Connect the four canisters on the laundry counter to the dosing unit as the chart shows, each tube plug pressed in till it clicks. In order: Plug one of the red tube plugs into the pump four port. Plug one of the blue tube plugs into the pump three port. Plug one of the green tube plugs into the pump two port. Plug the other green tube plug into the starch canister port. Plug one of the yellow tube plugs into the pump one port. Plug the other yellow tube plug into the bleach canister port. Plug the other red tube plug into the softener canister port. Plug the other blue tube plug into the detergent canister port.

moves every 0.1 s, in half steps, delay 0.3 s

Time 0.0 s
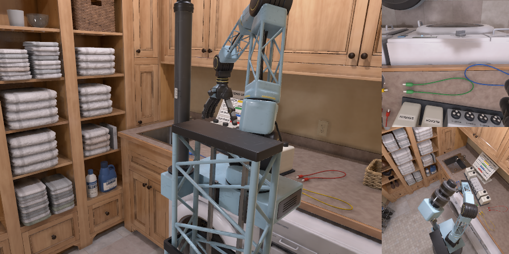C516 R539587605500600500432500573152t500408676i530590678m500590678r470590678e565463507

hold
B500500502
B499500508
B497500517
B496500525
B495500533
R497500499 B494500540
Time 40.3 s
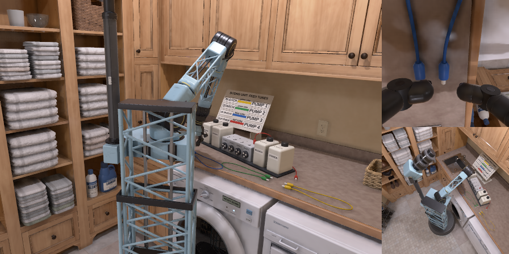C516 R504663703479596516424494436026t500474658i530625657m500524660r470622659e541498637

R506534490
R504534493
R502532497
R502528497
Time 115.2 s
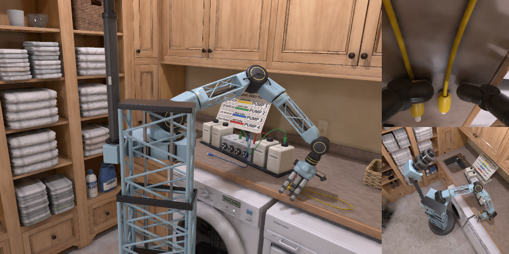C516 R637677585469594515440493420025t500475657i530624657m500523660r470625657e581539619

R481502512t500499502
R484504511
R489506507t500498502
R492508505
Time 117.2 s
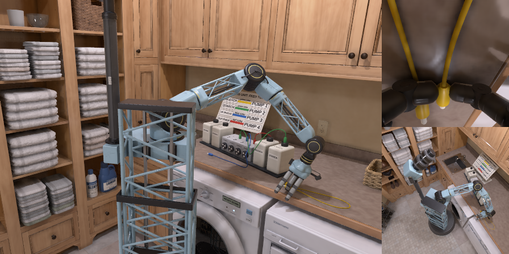C516 R633678589469594515440494420010t500480656i530616664m500514659r470615664e579537622

Ri500492505r500492505
Ri500492505r500492505
R500500500500500500500i500492504r500492505
R498494499499500502500i500492504r500493504
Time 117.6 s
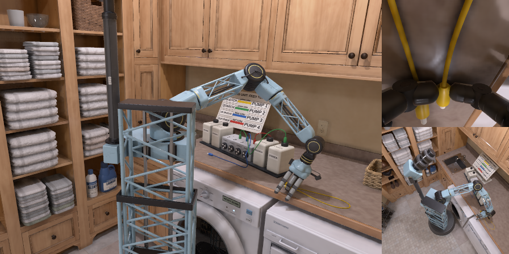C516 R633678589469594515440494420010t500480656i530606670m500514659r470606670e579537622

R495488497t500515494i500493503
R496476500
R500464500499502502500t500512495i500496502m500480489r500498501
R504456498499508506500t500508496i500495503m500485492r500497501
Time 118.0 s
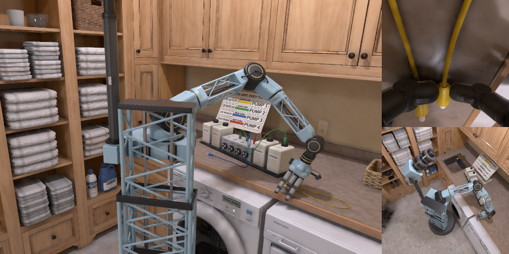C516 R633676588469594515440493420010t500481656i530597675m500514659r470598675e578536622

R505452496499516513500t500506497i500497502m500488494
R495448504498526520500t500507497i500499500m500486493
R476444513494532522500t500509496i500501499m500484491r500499500
R445440530493534524500t500511494i500502499m500481489
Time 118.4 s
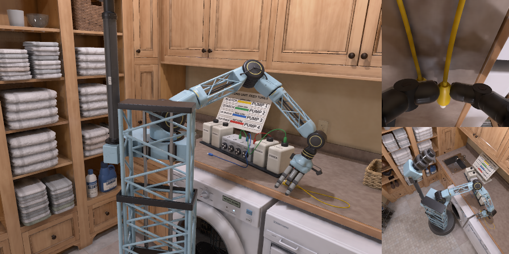C516 R633667588466592517436490424010t500481657i530592678m500515660r470595677e577532621

R420442540493534524500t500512493m500479487
R403452544493530524500t500514493m500477486r500501499
R395462546492528521500t500515492i500501500m500475484
R391470549490526520500
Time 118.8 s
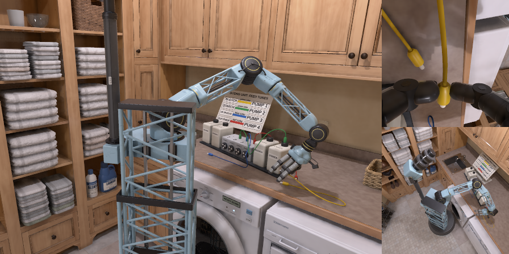C516 R622655594456587522422475443010t500481657i530594677m500514660r470593677e572526625

R389476548490524520500
R388484547491522518500
R388490547491520518500
R387492548490520517500
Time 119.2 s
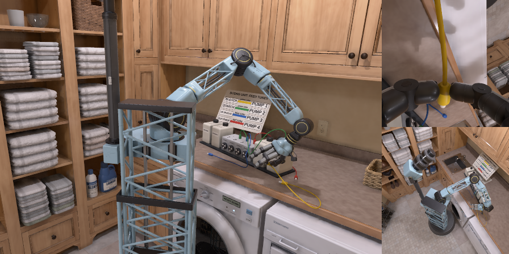C516 R599648604449582527416460462010t500481657i530595676m500514660r470594676e560516634

R386496550490520517500
R385498552490518517500
R386500553491518515500e438484540
R386502553489518514500
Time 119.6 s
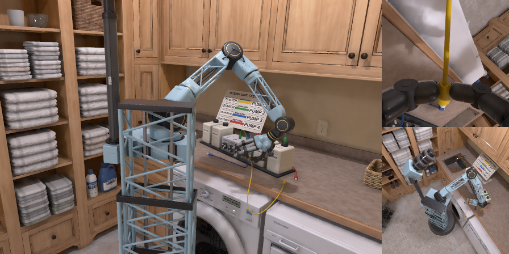C516 R575646615444578530417448479010t500481657i530595676m500514660r470594676e548510642

R388504554488518516500
R391504556488518516500
R393504557489520514500
R394504560486520515500
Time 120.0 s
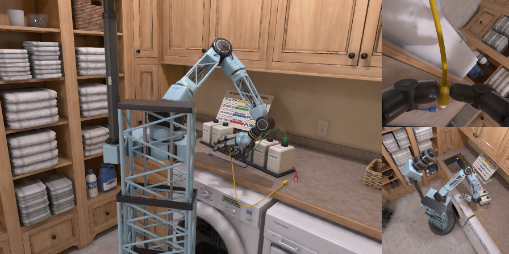C516 R551646627440574532421438496010t500481657i530595676m500514660r470594676e534506650

R395506565485520517500e431494533
R399506570485522517500e426496533
R403504575483522516500
R412500580482524517500
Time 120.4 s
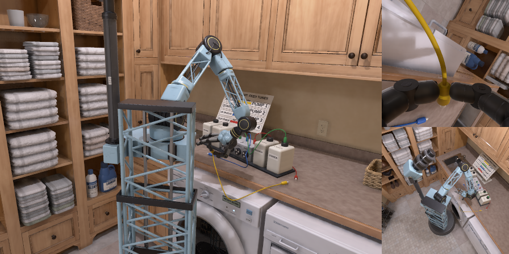C516 R528647641437570533430430514010t500481657i530595676m500514660r470594676e519503657

R423496589479528520500
R446490601476530521500
R470480608475532522500
R505468608475532522500e467490501
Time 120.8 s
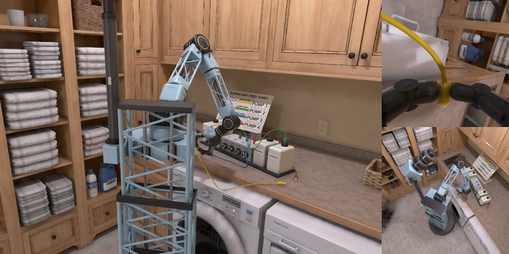C516 R509647659434567535444426537010t500481657i530595676m500514660r470594676e503501661

R535460605474530519500e482492499
R557454600475526518500e499494497
R568452592479524515500e510500499
R577452586482524515500e518506501
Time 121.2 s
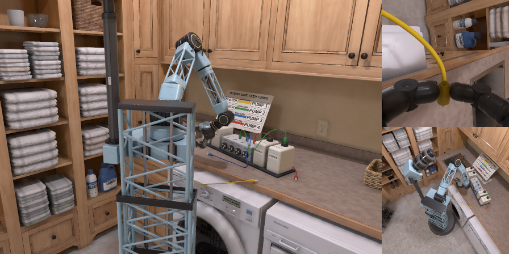C516 R508641682432563537467429562010t500481657i530595677m500514660r470594676e495498662

R581452582480524514500
R586456578480524514500
R587458576480522514500
R591462574479524515500
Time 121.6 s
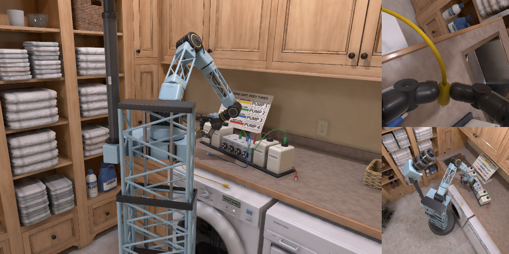C516 R524630701431562538487438577010t500481657i530595677m500514660r470594676e498499662

R595466574477526514500
R598472571475528515500
R599480569472530516500
R598498566469534516500
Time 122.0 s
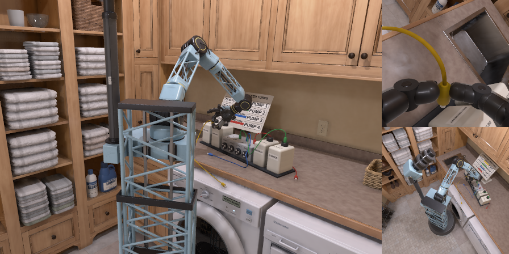C516 R543622717431561539508453588010t500481657i530595677m500514660r470594676e506505664

R592516560466536517500
R571536545466536517500
R548548529470534515500
R527550514477528512500
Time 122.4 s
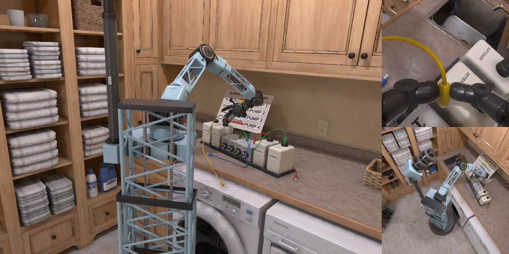C516 R564621730432562539533478592010t500481657i530595677m500514660r470594676e518518668

R511544504484520507500
R504528500492512502500
Rt500514492i500499500m500478486r500499501
Rt500512493m500480488
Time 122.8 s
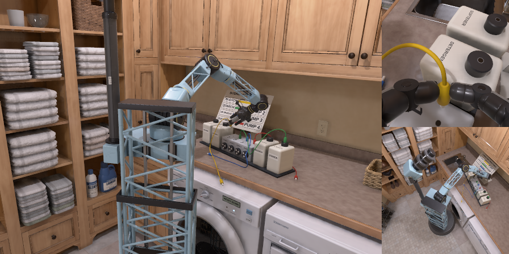C516 R571631735434563540552500586010t500481657i530595677m500514660r470594676e523528671

Rt500509496i500497501m500485492r500497502
Rt500507497m500488494
Ri500499500r500499500
Rt500507496i500501500r500501499
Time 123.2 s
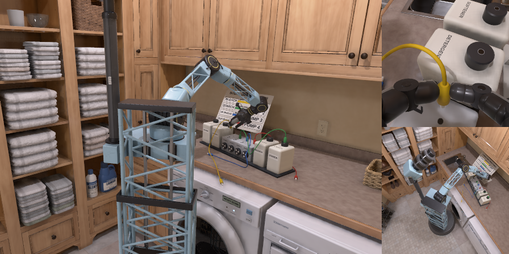C516 R571632735435564541554500584010t500481657i530593677m500514660r470593677e523529671

hold
hold
hold
hold
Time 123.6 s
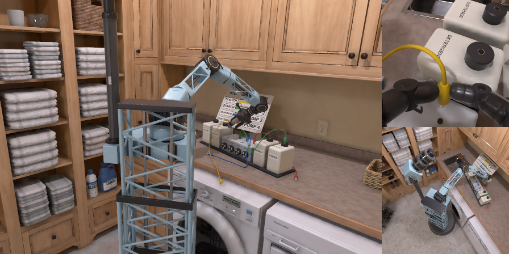C516 R571632735435564541554500584010t500481658i530593677m500514661r470593677e523529671

hold
hold
Ri500501499r500501500
hold
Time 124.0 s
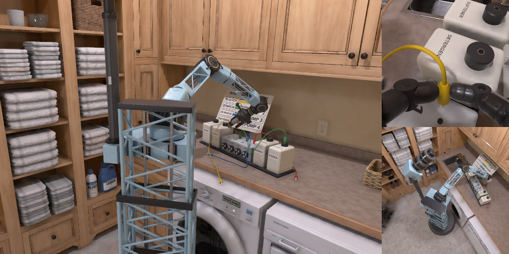C516 R571632735435564541553500584010t500481658i530594677m500514661r470593677e523529671

hold
hold
hold
hold
hold
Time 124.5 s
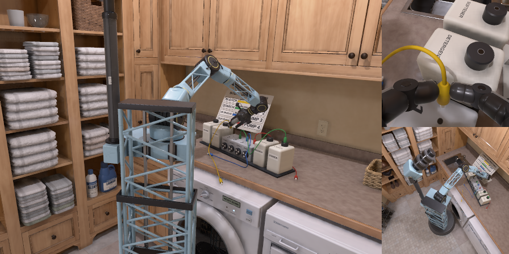C516 R571632735435564541553500585010t500481658i530594676m500514661r470594676e523529671

hold
hold
hold
hold
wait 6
